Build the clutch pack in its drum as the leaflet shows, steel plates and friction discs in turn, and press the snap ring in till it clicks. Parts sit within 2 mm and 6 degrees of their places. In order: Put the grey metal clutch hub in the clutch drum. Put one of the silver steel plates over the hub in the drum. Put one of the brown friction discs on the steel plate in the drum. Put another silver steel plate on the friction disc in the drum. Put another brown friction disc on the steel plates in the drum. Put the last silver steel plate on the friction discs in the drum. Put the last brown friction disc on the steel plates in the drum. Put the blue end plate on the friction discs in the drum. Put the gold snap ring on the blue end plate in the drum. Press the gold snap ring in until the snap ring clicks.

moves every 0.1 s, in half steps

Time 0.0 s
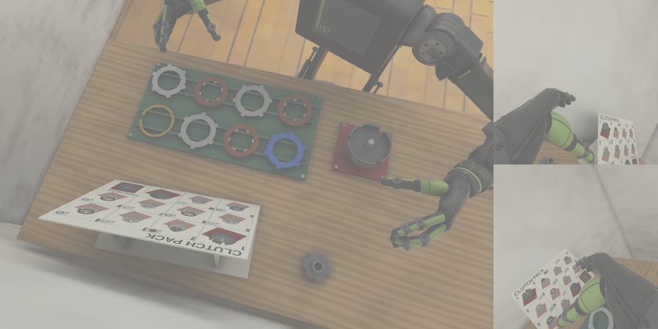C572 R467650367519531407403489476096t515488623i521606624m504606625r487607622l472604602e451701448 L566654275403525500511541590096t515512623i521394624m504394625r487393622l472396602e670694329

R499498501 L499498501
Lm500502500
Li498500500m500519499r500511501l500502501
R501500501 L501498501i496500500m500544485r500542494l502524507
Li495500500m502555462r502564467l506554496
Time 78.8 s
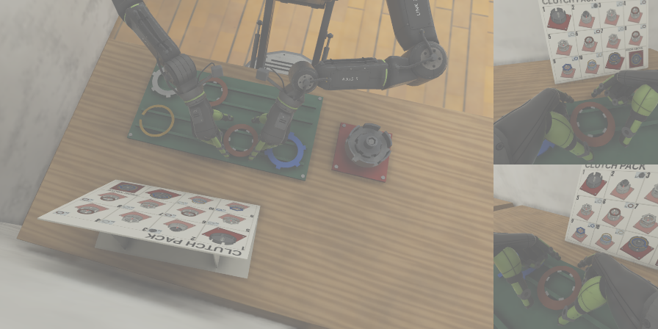C572 R482718337553585494492499400069t515490624i515604624m506543574r490541566l478539559e416667426 L502718336447585503508501600070t515511624i515396624m506457574r490460566l478461559e606679369

R511518500t500506501i500492502 L494520502t500494501i500508501
R509510501i500490502 L493510503t500489501
Rt500506501i500492501 L498502501t500494501i500507501
Rt500503500i500496500 Li500504500
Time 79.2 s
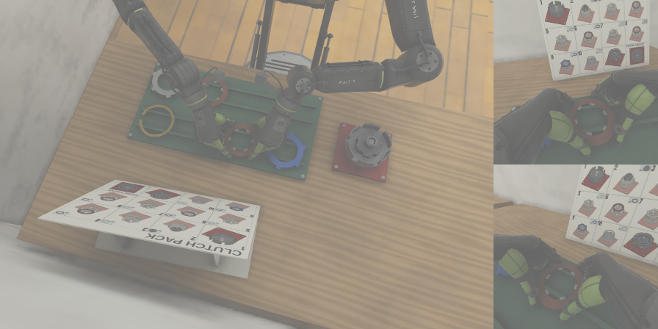C572 R484721337553585494492498400060t515495624i515596626m506543574r490541566l478539559e416668426 L501721336447585503508501600059t514504624i515404625m506457574r490460566l478461559e605681370

Ri500502500 Lt501501501i500504501m500500499
Rt500500501i500496501 Lt501498501i500506501m500500497r500500497l501500498
R503498501t500502500i500493501m500500497r500500497l501500498 Li500505501
Rt500503501 Lt500496501i500505501m500500497r500500497l501500497
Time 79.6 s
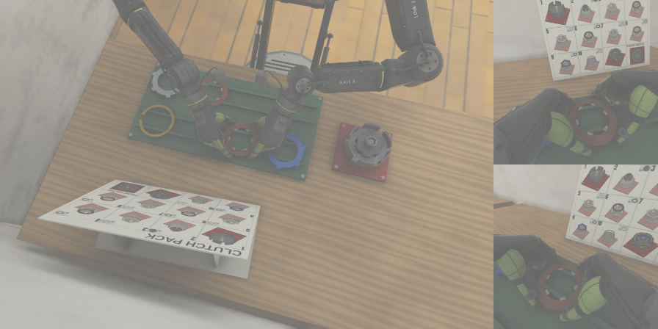C572 R484721337553585494492498400059t515494625i515595626m506543573r490541565l479539559e416668426 L501721335447585503508501600058t515505625i515408626m506456572r490460564l479461558e605681370

Rt501506501m500500497r500500497l501500497 L501496504i500503500m500500497r500500497
R503490503m500500497r500500497 L501490502m500500497r500500497l500500498
R505478502m500500497l500500498 L499478503m500500497l500499498e498484494
R509456501m500500497r500501497l500501498 L503458503t502497501m500500497r500499498e501472491
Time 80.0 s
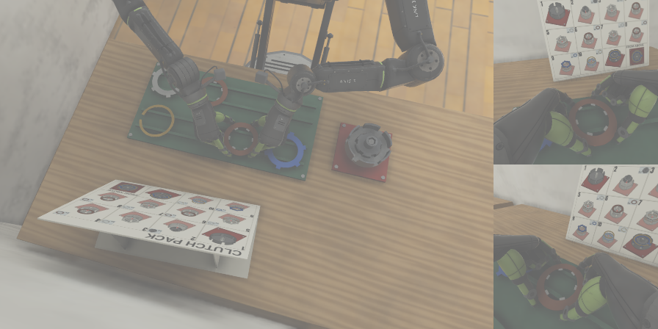C572 R484719337553585494492498400058t514496625i514594626m506543569r490540561l479539556e416668426 L501720336447585503508501600057t514504625i514408626m506456568r490460561l479461555e605680369

R516440502e501470491 L513440501l500499499
R534430499e509466479 L532430498l500499499
R549430498e515468473 L546428497r499499499
R549438498 L546440497
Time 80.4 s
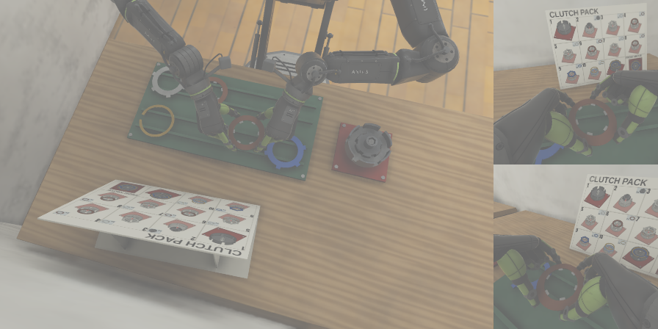C572 R490706336553584494492498400058t514496625i514594626m506543567r490541560l479540554e417661423 L507706335447585503508501600057t514504625i514408626m506456566r490459559l479459554e610672368

R538452498i501495500m500501499l500500499 L534452499
R520474501 L518474502
R507490502
hold
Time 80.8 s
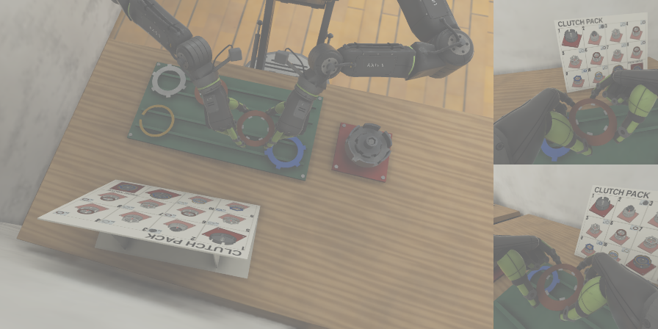C572 R495699336553585494492498400058t514496625i514594625m506544566r490541559l478540554e419659420 L511700335447585503508501600057t514504625i514408626m506456566r490458559l478459554e615669369

hold
R520498501 L517496500
R542498498500502500500 L540496497500502500500
R568498497500504500500t503505501 L564498494500504500500
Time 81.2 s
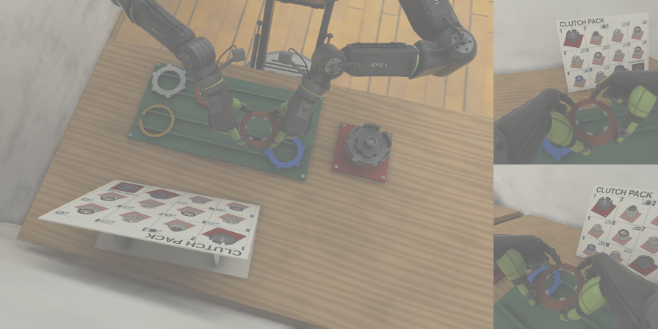C572 R498700335553584494491499400058t514496625i514594625m506544566r490541559l478540554e421659418 L515700334447585504508501600057t514504625i514408626m506456566r490458559l478459554e618669371

R584498495500504500500 L581500492500504500500
R595498495500504500500e554502446 L591498490500504500500e579484542
R598498493500506500500e564502444 L595496490500506500500e579480548
R600496492497506499500e570504444 L597496489498506501500e575482554
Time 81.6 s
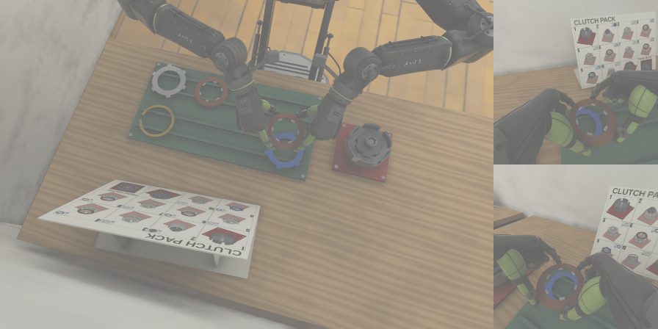C572 R517699334553584493488499401058t515496625i514594625m506544566r490541559l478540554e432660407 L534700332447585505512501599057t514504625i514408626m506456566r490458559l478459554e635666380

R600498492497506499500e573508450 L595498490500506500500e570486556
R600498492498506501500e580506451 L595498490499506498500e561480555
R600498492500506500500e584506456 L595496490
R600496492499506498500e588504461 L595498490500504500500
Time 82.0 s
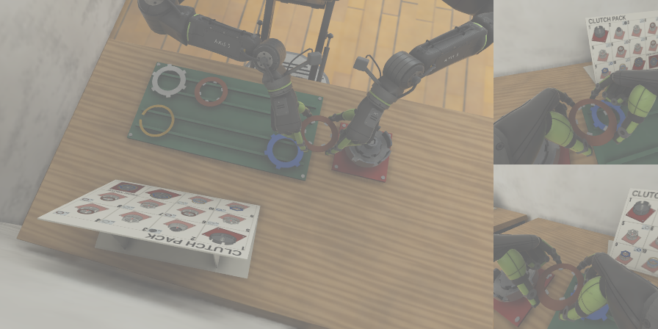C572 R538700332553584490484499401058t514496625i514594625m506544566r490541559l478540553e449661397 L555700330448585507516502599057t514504625i514408626m506456566r490458559l478459554e649662392

R598496493497506499500e590502466 L595498490500506500500i501503501
R598498493497506499500e596500471 L595498490500506500500
R598498493500506500500e601502477 L593498491499506498500
R592496494500506500500e595498484 L587498491
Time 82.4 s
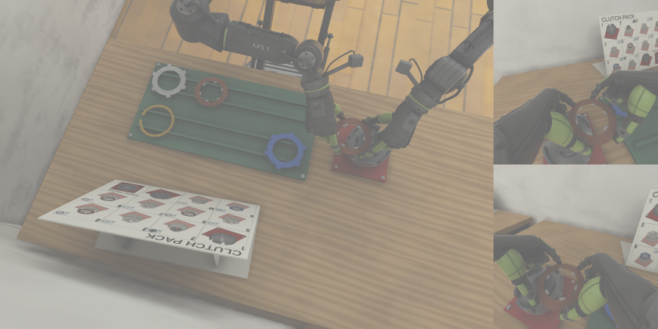C572 R559700330553584488480499402058t514496625i514594625m506544566r490541559l478540553e468661391 L576700328448585509520502598057t514504625i514408626m506456566r490458559l478459554e657659404

R581500493497504499500 L576502491500504500500
R553516498 L549516498
R525518499497502499500 L521518498500502500500
R507516502 L501518502
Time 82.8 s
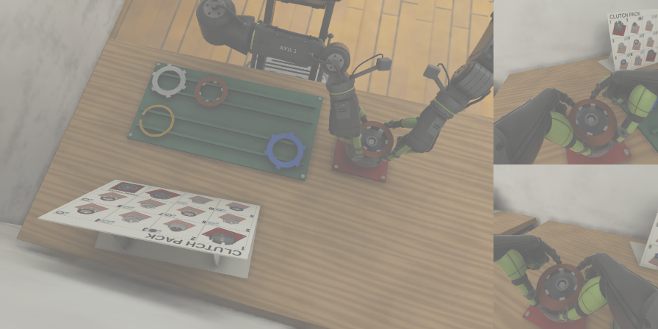C572 R572702329553584487478498402058t514496625i514594625m506544566r490541559l478540553e480663390 L588703326448585510522502598057t514504625i514408626m506456566r490458559l478459554e659659409

L494506502
R499500503
hold
hold
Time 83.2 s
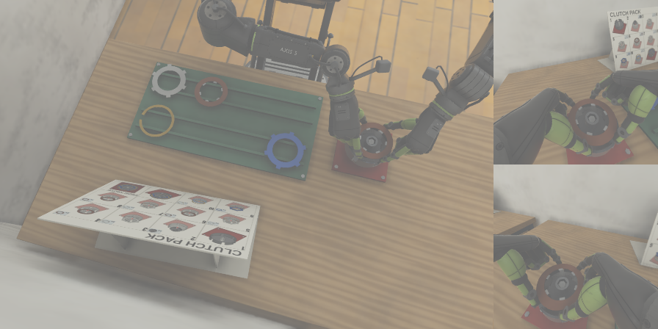C572 R572703328553584486478498402058t514496625i514594625m506544566r490541559l478540553e481663390 L588704326449585510522502598057t514504625i514408626m506456566r490458559l478459554e659659409

R499502503499500498500 L493502505499500498500
R496506501499500496500 L493504505499500496500
R496508501499498496500 L491508504499498496500
R496508501t502503501i500496501 L491508504t502498500
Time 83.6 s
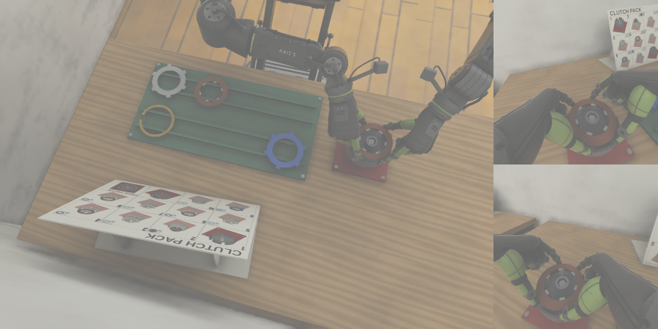C572 R572705328554583486479497402058t514496625i514594625m506544566r490541559l478540553e480665390 L588705326450586508521503598057t514504625i514408626m506456566r490458559l478459554e659659409

Rt500501500i500499500 L493506505t501499500i500501500
Rt500499500i500501500 Lt500501500i500499500
Rt500497500i500504500 Lt500503499i500496500
Rt501496499i501505500 Lt500503499
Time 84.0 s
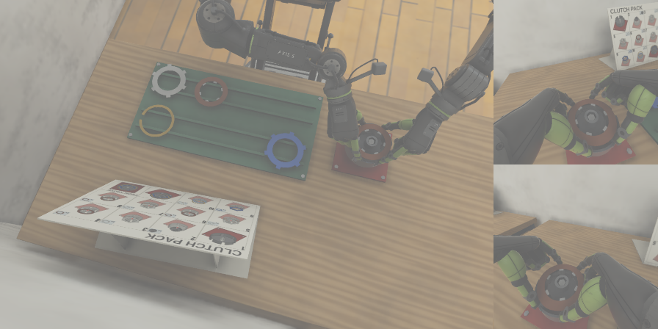C572 R572705328555583486479497402062t514493624i514596625m506544566r490541559l478540553e480665391 L587706326450586508521503598060t514506625i514406626m506456566r490458559l478459554e659659409

R497498503t501494499i501509499m500499503r500500502l500500502 Li500497500
Rt501499500i501505500m500499505r500498503l500500503 Lt500501500i500495499m500500504r500501503l500501502
Rm500500506r500498504l500500503 Lt501502500i501495499m500500506r500501505l500502503
Li501496499m500500506
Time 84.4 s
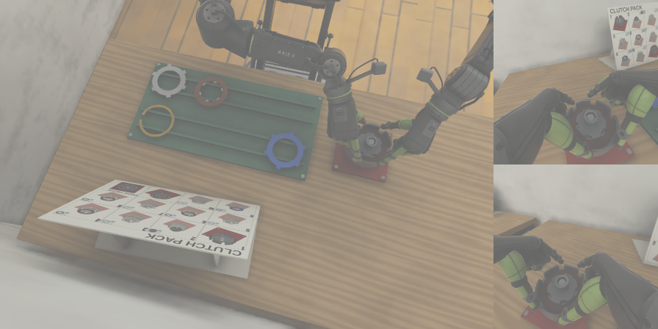C572 R571706328555583486479497402068t515490624i515604624m506543571r490540562l478540556e479665391 L587706326450586508521503598065t514508624i514400625m506457570r490460562l478460556e659659409

Rm500500503r500500502l500500502 Lr500500502l501501503
Rr500500502 L499496503r500500502
hold
Rr500501502l501500501 Lr500500501
Rl501499502 Lm500500501l500500501
R497494503l500499501 L501494502t500501500i500499500r500500501
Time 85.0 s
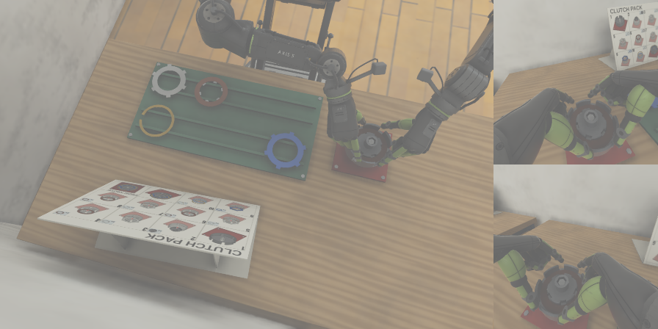C572 R571706328554583486479497402067t515491624i515603624m506543574r490540566l478540558e479665391 L587706326450586508521503598066t515508624i515398625m506457573r490460565l479461558e659659409

R491484504l500499501 L505484502
R486474503 L511474500
R487470505 L511470500
R489472504 L507472502
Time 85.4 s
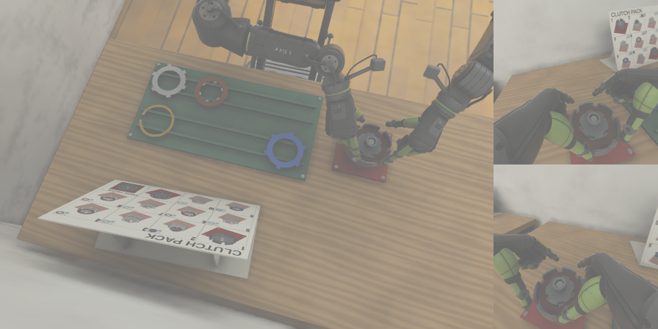C572 R570702329555583486479498402067t515491624i515603624m506543574r490540566l478539560e477663390 L589702326450586508521503598067t515509624i515397625m506457574r490460566l478461559e660659410

R493482503e496484500 L503482503
hold
hold
hold
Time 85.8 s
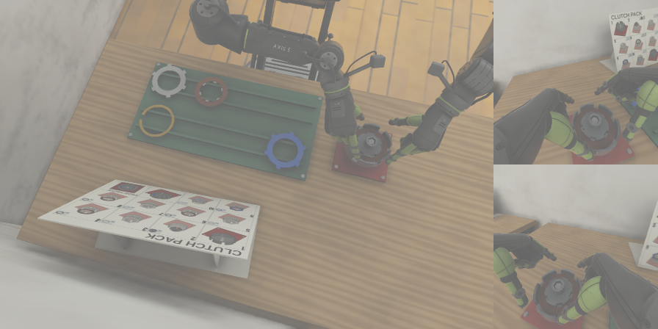C572 R569700329555583486479497402067t515491624i515603624m506543574r490540566l478539560e476661390 L590700326450586508521503598067t515509624i515398625m506457574r490460566l478461559e660658410

hold
hold
R497496503 L495498504
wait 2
R497498503
hold
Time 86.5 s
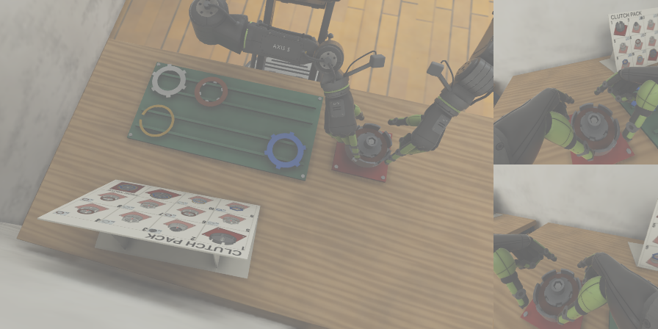C572 R569699329555583486479497402067t515491624i515603624m506543574r490540566l478539560e476661390 L590700326450586508521502598067t515509624i515398625m506457574r490460566l478461559e660658410

R493498505t500497499i500502499 L493496505t500503499i500497499
R475498512499502498500 L475496512500502500500
R449498524499504498500 L448496521500504500500
R423498535502506499500 L422496531500506500500
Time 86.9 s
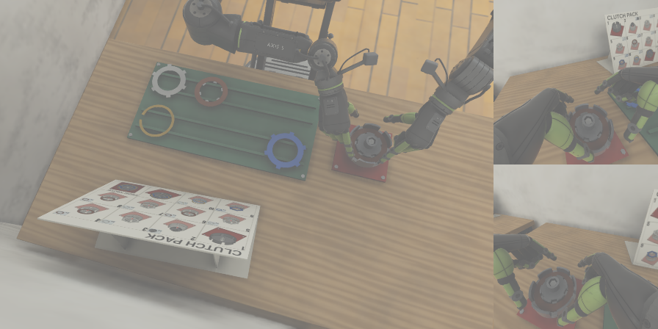C572 R563700331555582485477497403070t515488623i515605624m506543574r490540566l478539560e470662391 L585700328450586509522502597071t515512623i515395624m506457574r490460566l478461559e659659409

R407498543502506499500e413498519 L405496538503508501500
R401498548502506499500e410498527 L399496542503508501500
R401498548502508499500e408502534 L399498542501506502500
R402498545502508499500e412500539 L400498542501506504500
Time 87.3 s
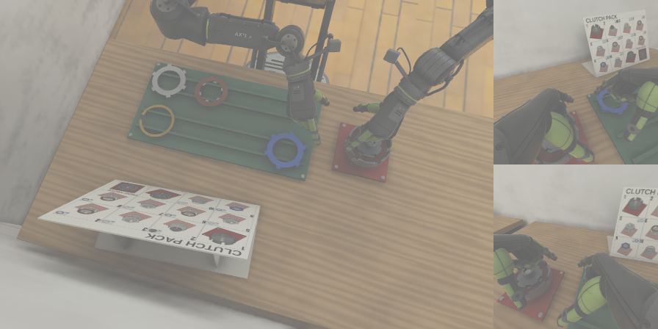C572 R543699340555582482472498404071t515488623i515605624m506543574r490540566l478539560e451662397 L564699336450586513527502596072t515512623i515395624m506457574r490460566l478461559e655660401

R401502548502506499500e409498547 L400500542501508504500
R401498548500506500500 L399494542501508502500e454512443
R401498548502506499500 L397496543501508502500
R402496545502506499500 L398494541501508502500
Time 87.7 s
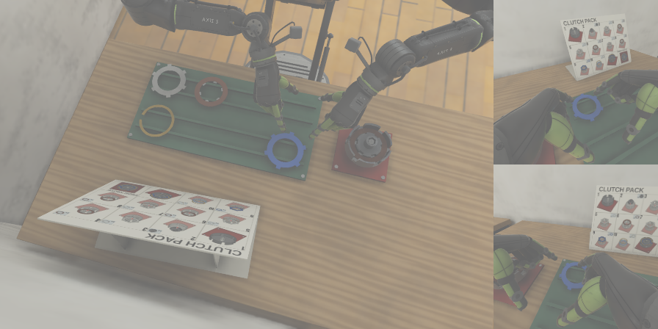C572 R522699349554582480467498406071t515488623i515605624m506543574r490540566l478539560e431662408 L542699344449585516533501595072t515512623i515395624m506457574r490460566l478461559e645663389

R400500546503508501500 L400500542503508501500
R402498545503508501500 L400498542501506502500
R403498547502506499500e429488593 L399498542501506504500
R403498547500506500500e433488602 L399496542501508504500
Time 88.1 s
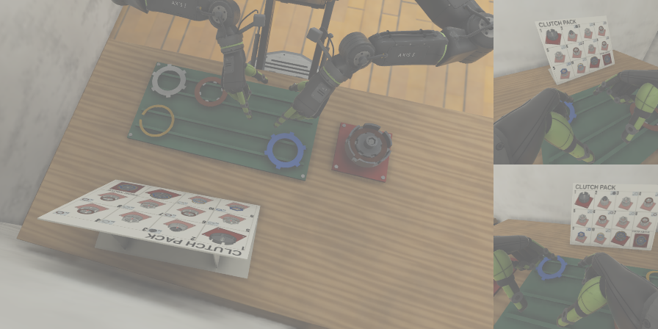C572 R501699359553582478462499408071t515488623i515605624m506543574r490540566l478539560e415661426 L520699352449583520538500593072t515512623i515395624m506457574r490460566l478461559e630668377

R402498545500506500500e445486606 L400496542501508502500
R404498545502508499500 L400498542501508502500
R404500545502508499500 L402500541501506502500e403508467
R404504545500506500500 L402504541501506502500e403508474
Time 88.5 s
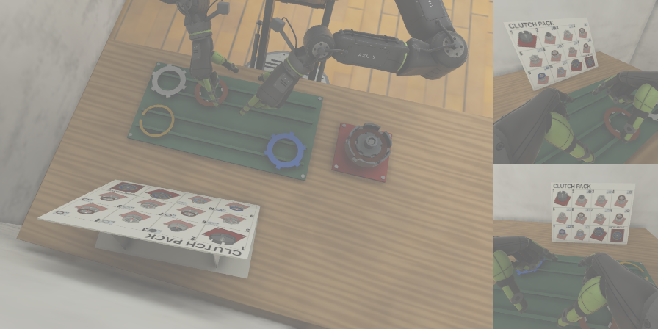C572 R479699368552582475457500410071t515488623i515605624m506543574r490540566l478539560e404659450 L498699361449583524543500590072t515512623i515395624m506457574r490460566l478461559e610670368

R406510544500504500500 L403506538501504502500e403516483
R409516543 L406516540501504502500e402522492
R411522542500502500500 L408524539e400520499
R417526540 L413528537e407518505
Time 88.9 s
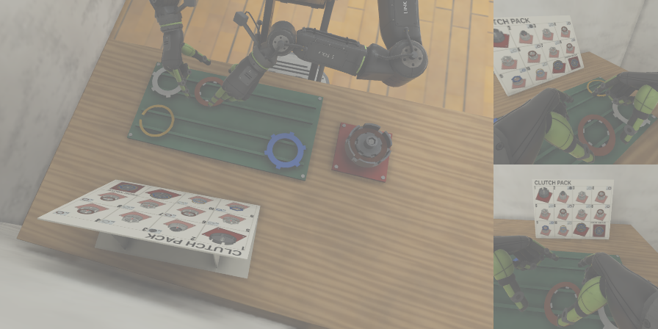C572 R458703377551582474455500411071t515488623i515605624m506543574r490540566l478539560e402657475 L477703369450582526546499589072t515512623i515395624m506457574r490460566l478461559e588674365

R420528536 L419528534
R422528535 L421526534
R423528535 L423528533
R423528535500500500500 L421528534
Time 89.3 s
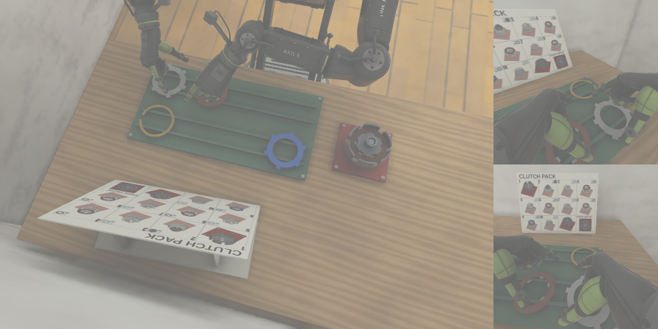C572 R441710385551582474455500411071t515488623i515605624m506543574r490540566l478539560e405655490 L459709376450582526546500589072t515512623i515395624m506457574r490460566l478461559e570678369

R425526534 L425526532e421512529
R436522530 L438520529e436508528
R455516522 L456514520e453506523
R478506511 L478506511e473502513
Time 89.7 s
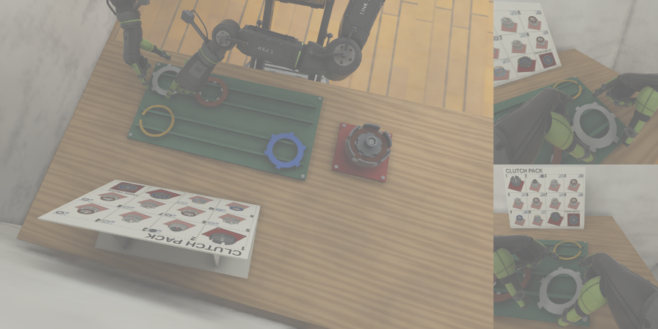C572 R427715391551582474455500411071t515488623i515605624m506543574r490540566l478539560e407653497 L445715381449582526546500589072t515512623i515395624m506457574r490460566l478461559e556681374

hold
hold
hold
hold
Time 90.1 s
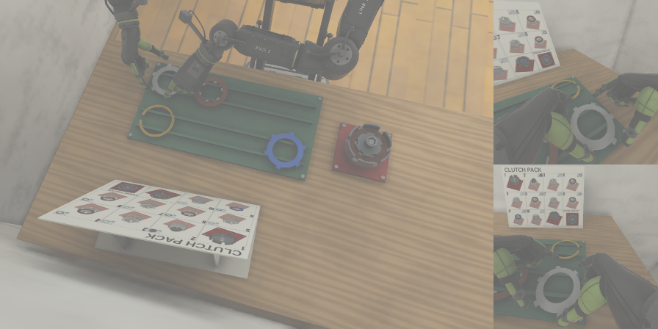C572 R426715391551582474455500411071t515488623i515605624m506543574r490540566l478539560e407653497 L444715382449582526545500589072t515512623i515395624m506457574r490460566l478461559e555681374

hold
R505498502 L503498501
R509500501 L504498500
hold
L504498500
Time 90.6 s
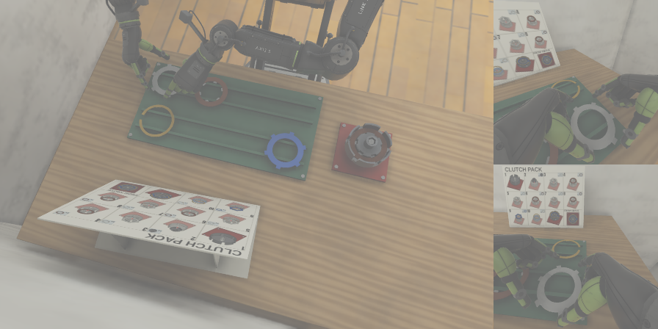C572 R426715391551582474455500411071t515488623i515605624m506543574r490540566l478539560e407653497 L444715382449582526545500589072t515512623i515395624m506457574r490460566l478461559e556681374

hold
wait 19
R501512504500502500500 L505516502
R500526506498502501500 L508534503500502500500
R505526502498502501500 L504532505
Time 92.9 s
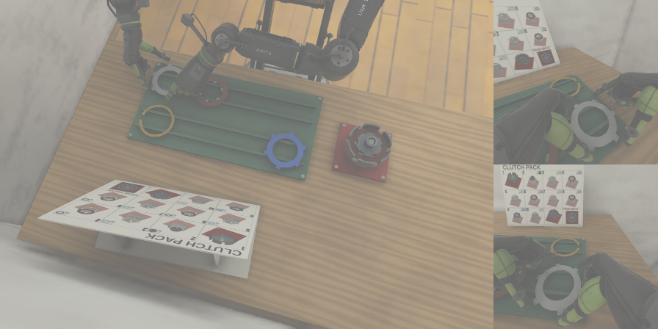C572 R426718391551582473454500411071t515488623i515605624m506543574r490540566l478539560e407653497 L445719382449582526546500589072t515512623i515395624m506457574r490460566l478461559e557683375

R510516498t500506501i500493502 L496518506t500493501i500505501
R510508498t500509502i500489503m500500499r500500499l500500499 L496508506
R506504500t500505501i500495501m500500501r499500500l501500500 L499502503i500505501
Rt500504501i500496501r499500500 Lt501494502i500507502
